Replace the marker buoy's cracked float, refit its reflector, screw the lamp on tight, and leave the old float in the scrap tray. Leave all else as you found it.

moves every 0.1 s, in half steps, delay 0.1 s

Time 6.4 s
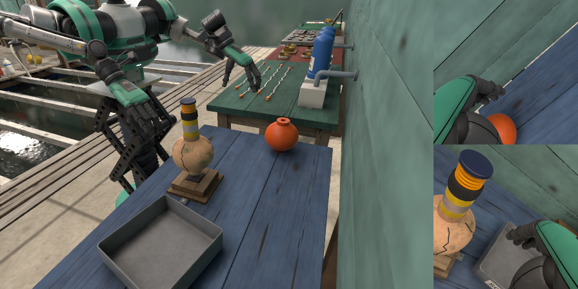C532 R442580409499600500586501449096t515488623i521606624m504606625r487607622l472604602e343499405 L517569456500600500413500550096t515512623i521394624m504394625r487393622l472396602e499552547

hold
L500490500
L500478500
L500454500
L500432500
L500412500
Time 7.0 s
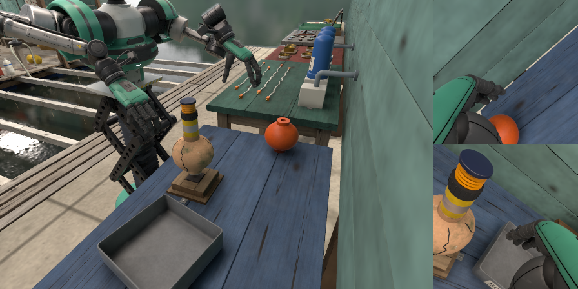C532 R442581409499600500586501449096t515488623i521606624m504606625r487607622l472604602e343500405 L517563455500600500413500550096t515512623i521394624m504394625r487393622l472396602e499551546

L499402502
L499400502
L500408500
L500426500e507444483
L500446500e510446500
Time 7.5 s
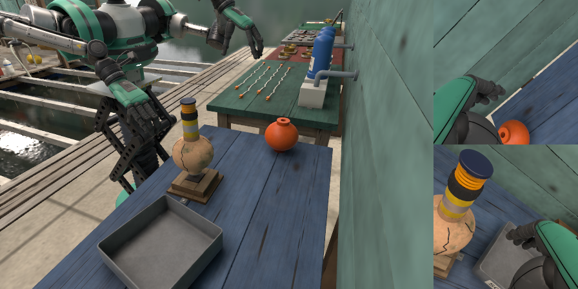C532 R442581408499600500586501449096t515488623i521606624m504606625r487607622l472604602e343500405 L517538455500600500413500550096t515512623i521394624m504394625r487393622l472396602e501536539

L500468500e508460506
Le503484502
hold
hold
hold
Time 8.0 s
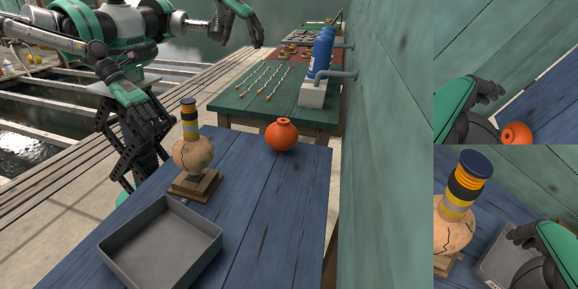C532 R442581408499600500586501449096t515488623i521606624m504606625r487607622l472604602e343499405 L517534455500600500413500550096t515512623i521394624m504394625r487393622l472396602e502531539

B500499500
B501494500
B502485500
B503474500
B503463500
B504455499
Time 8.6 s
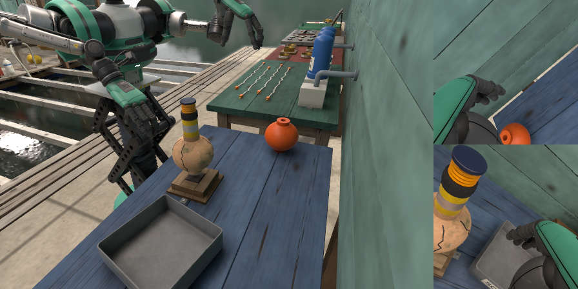C532 R440580403499600500586501449096t515488623i521606624m504606625r487607622l472604602e339500397 L515534450500600500413500550096t515512623i521394624m504394625r487393622l472396602e499531531

B505448499
L497498498 B506444499
B507441500
B507441500
B506443500
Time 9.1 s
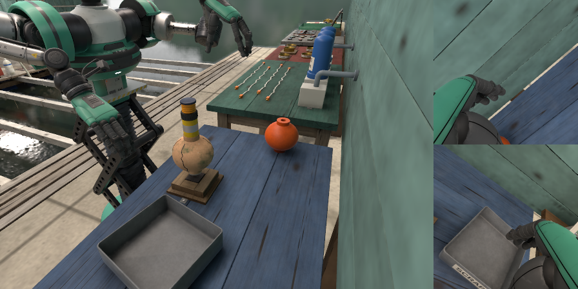C532 R429581380499600500586501449096t515488623i521606624m504606625r487607622l472604602e330500377 L504534427500600500414500550096t515512623i521394624m504394625r487393622l472396602e489531510

L500500500 B505447500
B505453499
B504461499
B503470500
B502480500
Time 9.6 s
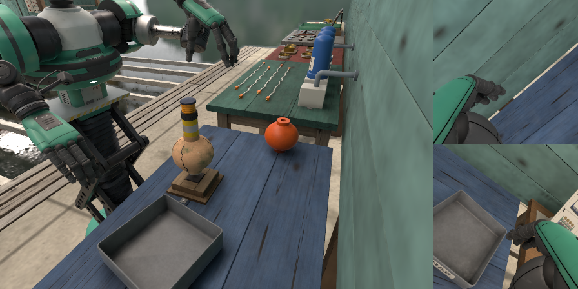C532 R417581354499600501586501449096t515488623i521606624m504606625r487607622l472604602e318499351 L492534401500600501414500550096t515512623i521394624m504394625r487393622l472396602e477531484

B501490500
hold
hold
hold
hold
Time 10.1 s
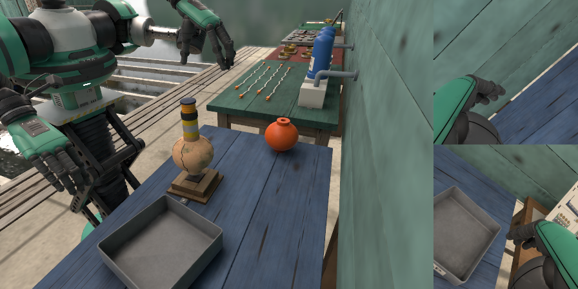C532 R416580352499600500586501449096t515488623i521606624m504606625r487607622l472604602e317499349 L491534398500600500414500550096t515512623i521394624m504394625r487393622l472396602e476531482

hold
hold
hold
hold
hold
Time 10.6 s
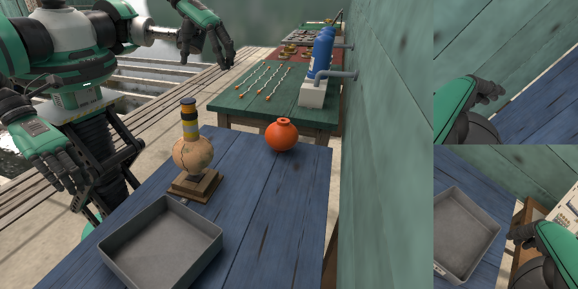C532 R415581351499600500586501449096t515488623i521606624m504606625r487607622l472604602e317499348 L491534398500600500414500550096t515512623i521394624m504394625r487393622l472396602e476531482

R500508500e498516499 L500510500e499520492
R500526497e495542497 L501526498e497548483
R501548498502500501500e497570490 L501546498e496574478
R504566498502500504500e505574486 L502556497502500501500e496582478
R504572498504500505500e515566486 L501556498e498578479
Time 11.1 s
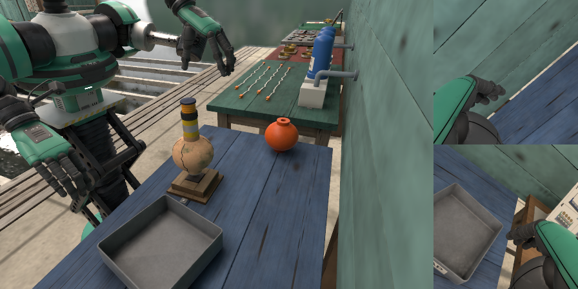C532 R416587351499600501586502449096t515488623i521606624m504606625r487607622l472604602e316511347 L491540398500600500414500550096t515512623i521394624m504394625r487393622l472396602e476544478

R504564498504500505500e514550490 L500546500e499568480
R503556500502500504500e513544492 L500538503e503558485
R503554500502500504500e513544492 L499536502e510546493
R500550500502500504500e511540495 L497532500e517534497
R501532498e507522500 L497516500498500499500e518520498
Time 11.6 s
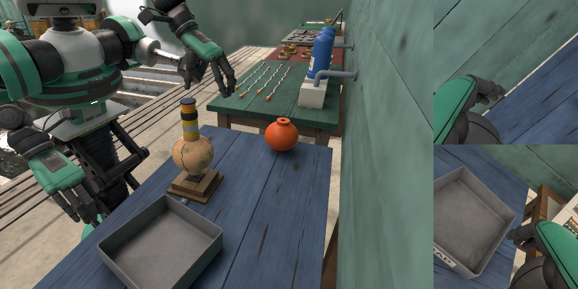C532 R416602351495600503586506449096t515488623i521606624m504606625r487607622l472604602e319521345 L491551398499600501414499550096t515512623i521394624m504394625r487393622l472396602e476557475

L499502502
L498494503
hold
hold
hold
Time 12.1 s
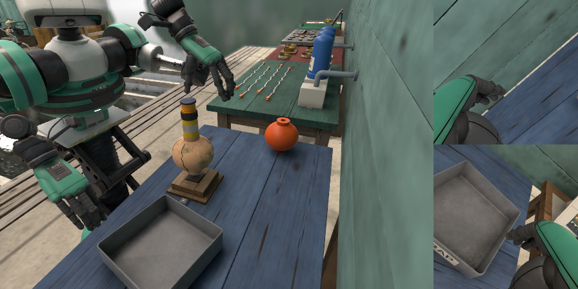C532 R416606351494600504586507449096t515488623i521606624m504606625r487607622l472604602e320524345 L491553398500600500414500550096t515512623i521394624m504394625r487393622l472396602e479559475

L497504508500512500500t500498501i500502501m500503500r500503500l500502501e508498520
L488506521500526500500t500492501i500508501m500508500r500508500l500506503e516496543
L479508537500544500500t500494501i500506501m500500501r500505500l500504502e524492573
L472512546500558500500t500488502i500506501m500504500r500507500l500505503e523490592
L468512551502564501500t500498500i500501500r500502500l500497498e515502592
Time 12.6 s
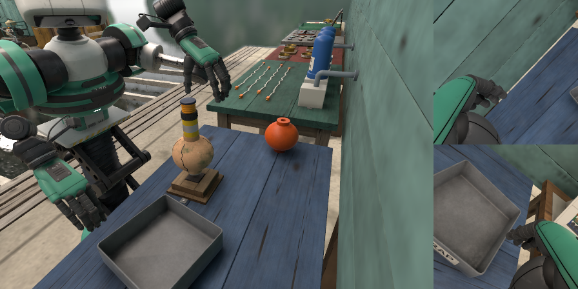C532 R416607351494600504586507449096t515488623i521606624m504606625r487607622l472604602e320524345 L489554401500600500423500564091t515506624i521401625m504398626r488399622l472400605e481558483

L467512553502566501500t500497500i500504500r500505500l501500500
L467514550500566503500m500505500r500503500
L467514550499566502500t500493500i500503500m500503500l500505503
L468514551500566500500t500479500i500509501m500506500
L470512550502564501500t500498500i500501500m500501500l500499500
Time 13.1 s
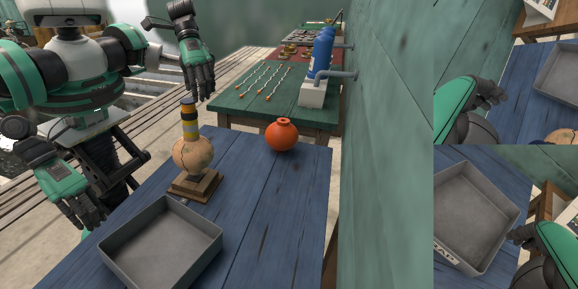C532 R416607351494600504586507449096t515488623i521606624m504606625r487607622l472604602e320524345 L479558415500600500475500597076t515497625i521407626m504404625r488405622l472403606e482564504

L475510541502552501500t500508499i500497499l500501500
L482506529500538503500i500495499m500499500
L491504516500520500500
L497502505500508500500
hold
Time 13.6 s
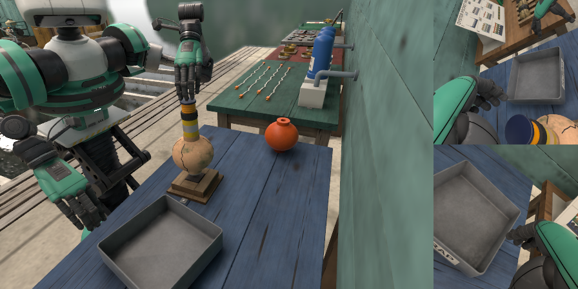C532 R416606351494600504586507449096t515488623i521606624m504606625r487607622l472604602e320524345 L475560423501600500509500600079t515500624i521406625m504405625r488405622l473408608e481567509

hold
L500510500t500498500i500502500m500502500r500502500l499498499
L501524498t500496500i500503500m500503500r500503500l499502501
L503544500t500494500i500505500m500505500r500505500
L503556500i500505500m500505500r500505500
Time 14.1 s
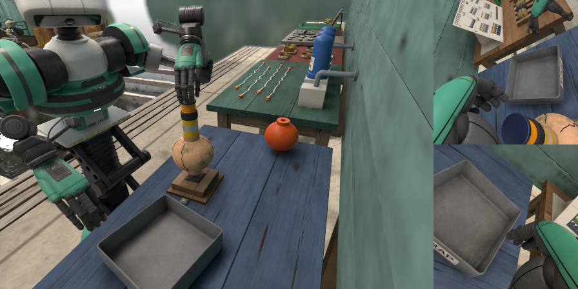C532 R416607351494600504586507449096t515488623i521606624m504606625r487607622l472604602e320524345 L475564423500600500509500600073t515497624i521409625m504409625r488408622l472410609e480569511

L500560500t500495500i500502500m500501500
L500554500t500487500i500506500m500503500r500506500l500504500
L500542500t500495500m500505500r500504500
L500530500t500495500i500505500r500505500l500504500
Lt500497500i500505500m500505500r500505500l500504500
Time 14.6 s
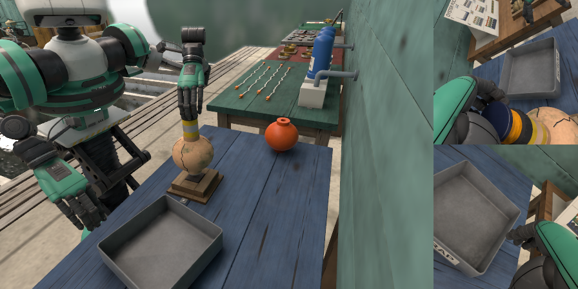C532 R416607351494600504586507449096t515488623i521606624m504606625r487607622l472604602e320524345 L475576423501600500509500600056t515487624i521417625m504415625r488416622l472415609e477574516

Li500505500m500505500r500505500l500505500
Lt500497500i500505500m500505500r500505500l500504500
L500500500t500502500i500505500m500505500r500505500l500504500
Li500505500m500505500r500505500l500504500
Li501500500m500505500r500505500l500504500
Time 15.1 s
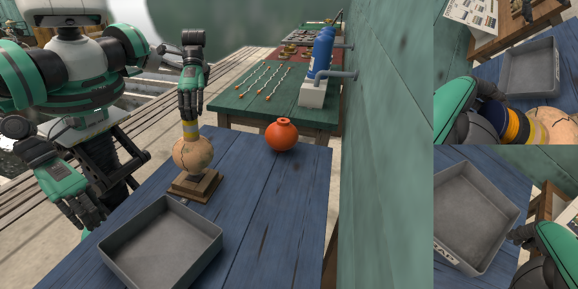C532 R416607351494600504586507449096t515488623i521606624m504606625r487607622l472604602e320524345 L475577423501600500509500600049t515487624i521423625m504423625r488424622l472422609e477575516

Li500499500m500505500r500505500l500505500
Lt500491499i500504499m500502499
Lt501477496i499512498m500505498
Lt502465491i499519496m500509497
L500498500500498500500t503465490i499520496m500511497
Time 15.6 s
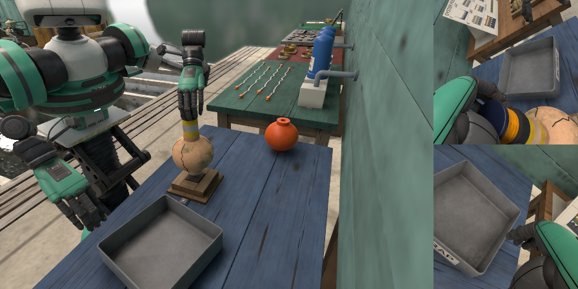C532 R416607351494600504586507449096t515488623i521606624m504606625r487607622l472604602e320524345 L475577423501600500509500600045t515484624i521424625m504424625r488429622l472427609e477575516

L500498500500478500500t503464490i500522495m500513497r500502500l500502500
L501500498500452500500
L500500497500424500500
L500500497500402500500
L500500497500390500500
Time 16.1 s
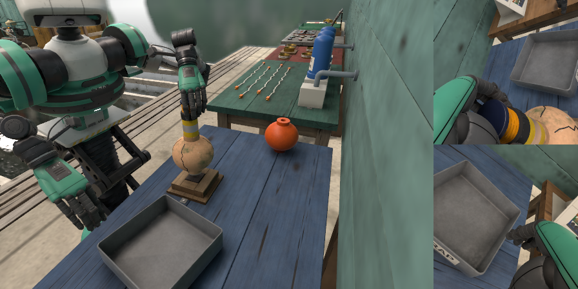C532 R416606351494600504586507449096t515488623i521606624m504606625r487607622l472604602e320524345 L475577423500600501462499593043t514483624i522425625m504424625r488431622l472429609e477574516

L501500496500386500500e524464446
L501500496500398500500e531436446
L501500498501410498500e530424450
L501502498500420500500t506464489e527404455
L502502497502420501500e523366457
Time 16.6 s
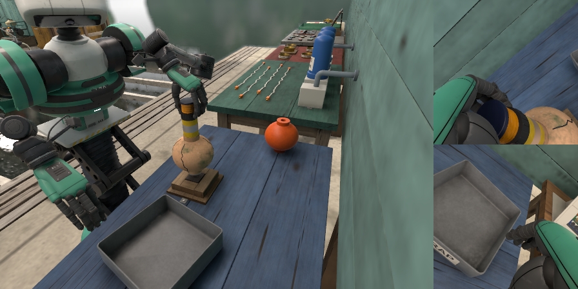C532 R416606351494600504586507449096t515488623i521606624m504606625r487607622l472604602e320524345 L475577422500600500405500533043t513483624i522425625m503424625r488431622l472429609e483559503

L503502500502416501500e511344457
L504502501503410500500e494348447
L504502501503400500500e478360435
L504502501502390501500e463382427
L504502501500384500500t507465489i498522494m501513496e458404428
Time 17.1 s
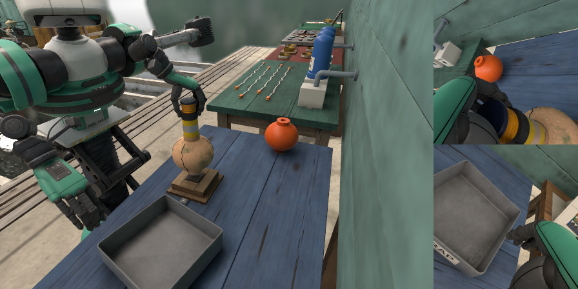C532 R416607351494600504586507449096t515488623i521606624m504606625r487607622l472604602e320524345 L476577422500600500407500462043t513482624i522425625m503424625r488431622l472429609e483529493

L503502502500390500500e455420439
L503502502502406501500e459438451
L502502501502420501500e462450460
L500504503502428501500t504474494i499516497m501509498e443430459
L499504504502432501500t501492499i500505499m500503499e416412450
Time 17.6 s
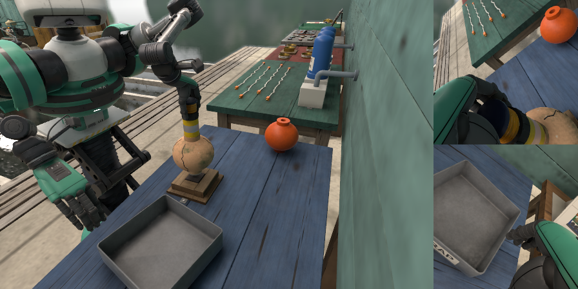C532 R416607351494600504586507449096t515488623i521606624m504606625r487607622l472604602e320524345 L476577422500600500466500406043t515483624i521425625m504425625r488431622l472429609e473510479

L500502503500440500500t500501500i500499500m500499500r500499500l500499500e410420448
L503502500500462500500t500501500i500498500m500498500r500498500l500498500e441458465
Lt501501500i500498500m500498500r500497500l500497500
Lt501501500i500497500m500498500r500497500l500497500
Lt501506500i500494500m500494500r500492500l500492500
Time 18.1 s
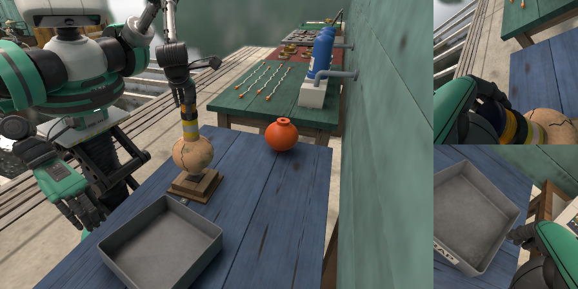C532 R416607351494600504586507449096t515488623i521606624m504606625r487607622l472604602e320524345 L477577423500600501500501400049t514486624i521423625m503422625r488428622l472426609e458496471

Lt501509500i500492500m500492500r500487500l500487500
Lt501506500i500495500m500495500r500488500
Lt500501500r500493500
L497500498m501500500l501498500
hold
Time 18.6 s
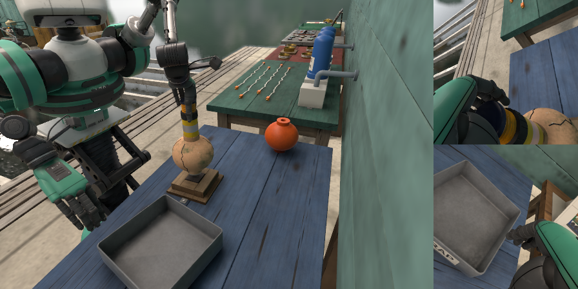C532 R416607351494600504586507449096t515488623i521606624m504606625r487607622l472604602e320524345 L476577423500600501499501400063t515493624i522415625m504415625r488414622l472412609e458496470

Lt500499500
hold
hold
L500500500500526500500t500502500i499497500m500498500r500498500l500498500e511502513
L500500500500554500500
L498500499499584502500i500498500
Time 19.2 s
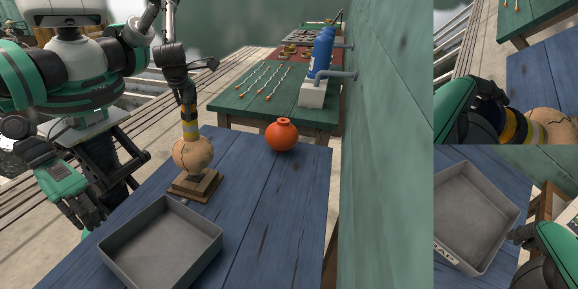C532 R416607351494600504586507449096t515488623i521606624m504606625r487607622l472604602e320524345 L476577422500600501488501401064t515493624i521414625m504414625r488413622l473411609e458496471

L498498499499604502500e515490548
L497498498500614500500e536506567
L498498499500616500500
L498500499500616500500
L498498499500616500500
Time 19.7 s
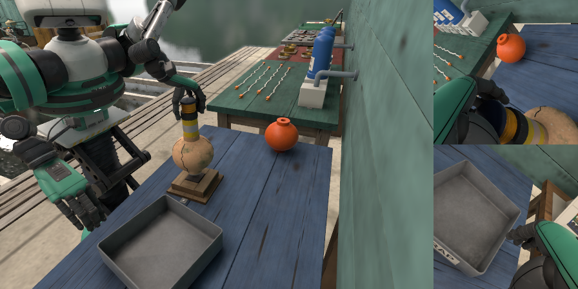C532 R416607351494600504586507449096t515488623i521606624m504606625r487607622l472604602e320524345 L476577422500600501413500450066t515494624i521413625m504413625r488412622l473412609e464496484

L496500499500616500500e522510604
L494500501499618502500
L496500502499618502500e522538621
L498500503499616502500
L500500503499610502500
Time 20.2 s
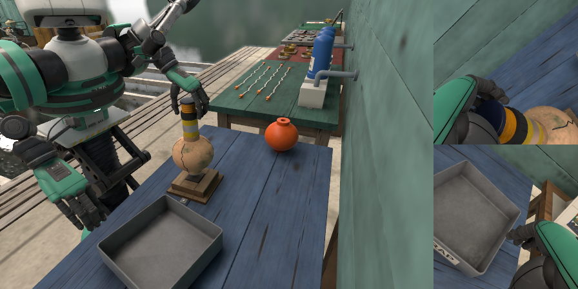C532 R416606351494600504586507449096t515488623i521606624m504606625r487607622l472604602e320524345 L475577422500600501418500557066t515494624i521413625m504413625r488412622l473412609e470502516

L500502503499604502500e510560583
L502500501499600502500
L500498500499596502500e518572540
L502500501500594503500e530592519
L503502502500596503500e536600498
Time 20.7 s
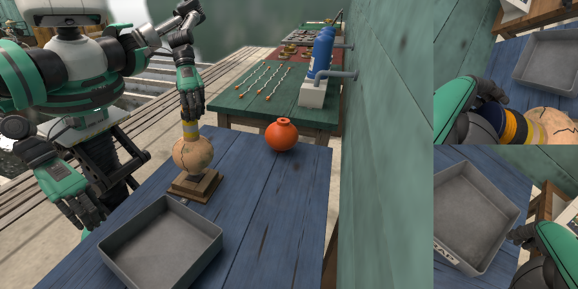C532 R416607351494600504586507449096t515488623i521606624m504606625r487607622l472604602e320524345 L474577422501600501483500599066t515494624i521413625m504413625r488412622l473412609e473515529

L505502503500600503500
L504500505500608503500
L500498503499614502500
L500500500499618502500
L501502498500618503500e524516397
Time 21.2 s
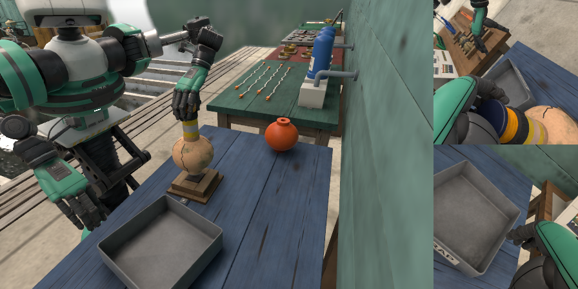C532 R416606351494600504586507449096t515488623i521606624m504606625r487607622l472604602e320524345 L475577423501600500576499566066t515494624i521413625m504413625r488412622l473412609e482533518

L503500500502618501500
L503500500502618501500e506494391
L503500500503618500500e497484394
L503500500503618500500
L501500498501618498500e483474410
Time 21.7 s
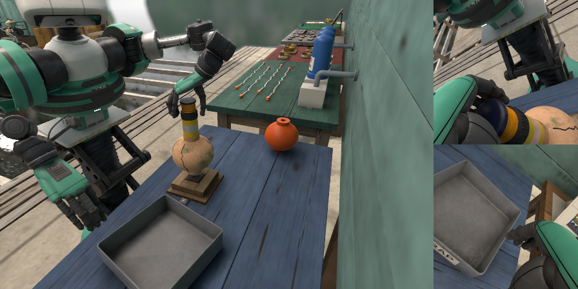C532 R416607351494600504586507449096t515488623i521606624m504606625r487607622l472604602e320524345 L476577423499600499595500469066t515494624i521413625m504413625r488412622l473412609e484533492

L501500498501616498500t500497500i500502500m500502500r500502500l499500500e474446423
L503498500502600497500t500491500i500508500m500508500r500508500l499505500e470428439
L503498500504578498500t500487500i500512500m500512500r500512500l499509500e469436458
L499498502501546498500t500498500i500501500m500501500r500506500l500504499
L496498502501516498500t501487498i500506499m500502499r500505500l500504498
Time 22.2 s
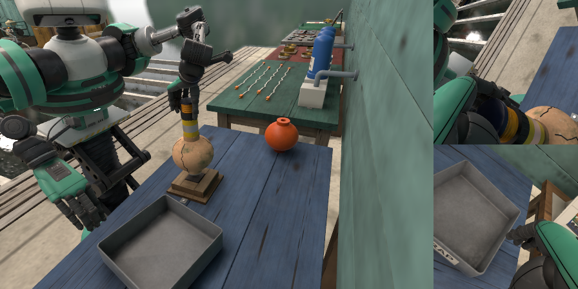C532 R416607351494600504586507449096t515488623i521606624m504606625r487607622l472604602e320524345 L476577423500600500547501412049t515485624i521421625m504421625r488422622l473421610e478520479

L498496503501480498500t502475494i499512498m500505498e500494507
L498498503500450500500t503463489i499519496m500511497r500503500l500502500
L498498503498420499500t503467490i499519496m500510498l500501500e510500537
L497498505498398499500t504466490i499522496m500512498r500503500l500503500
L497498505500384500500t504468490i499521496l500503500e514496574
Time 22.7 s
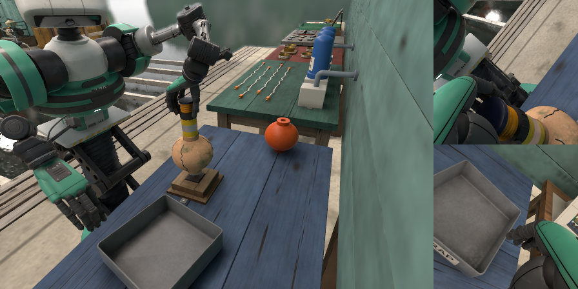C532 R416607350494600504586507449096t515488623i521606624m504606625r487607622l472604602e320524345 L475577423500600500577500436044t514480624i521422625m504421625r488425622l473423609e479520483

L498500503500380500500t504471492i500519497m500511498
L496500502500380500500t504475494i500515498m501509499e510508603
L496500502500380500500t504479495i500513498m501508499
L496500502498382499500t503481496i499512498m500507499
L496500499498382499500t503484497i499510499m500506499e479486605
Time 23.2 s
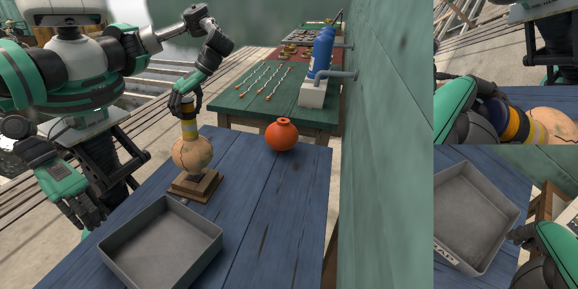C532 R416606351494600504586507449096t515488623i521606624m504606625r487607622l472604602e320524345 L475577424500600501595499533044t515481624i522422625m504422625r488428622l473426609e481521505

L496500499498380499500t503485498
L497500498498382499500m500505499e460460580
L497500498498390499500t503483497
L497502498498398499500e451430531
L497502498498406499500
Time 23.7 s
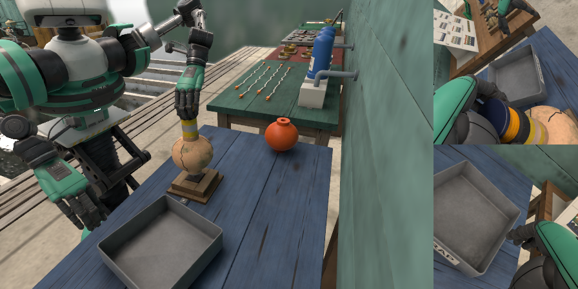C532 R416606351494600504586507449096t515488623i521606624m504606625r487607622l472604602e320524345 L474576423500600501525499597045t515482625i521423625m504423625r488428622l473426609e474514526

L497502498500416500500e435396478
L497502498500424500500t503481496i499510498e428394456
L498502499501424498500e437412450
L500502500501422498500e459446454
L500502500501420498500t504480496i500512499m501506499e489476457
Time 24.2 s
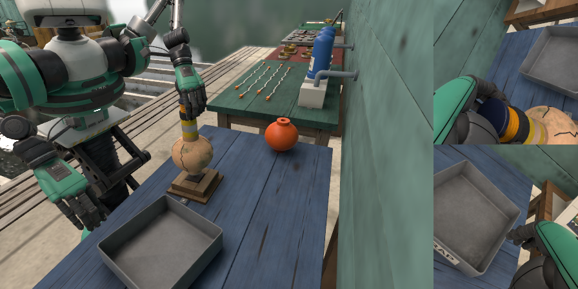C532 R416606351494600504586507449096t515488623i521606624m504606625r487607622l472604602e320524345 L474576422500600500449499586044t514481624i521422625m503422625r488428622l473426609e457489519

L501502498501414498500t504479495i500513498m501507499e512496452
L501502498501400498500e531512436
R500500500 L502502497501388498500e544528418
L501502496501382498500e549540404
L500502497500380500500
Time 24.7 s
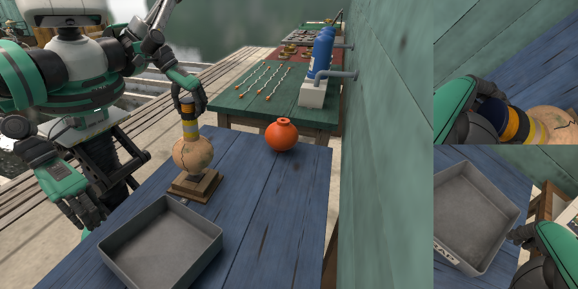C532 R416607351494600504586507449096t515488623i521606624m504606625r487607622l472604602e320524345 L475576422500600500401500516044t515481624i521422625m504422625r488428622l473426609e464493503

L501500498500382500500
L500500500501382498500
L500502500501382498500
L502502501501382498500t503480496e493518424
L502500501500382500500
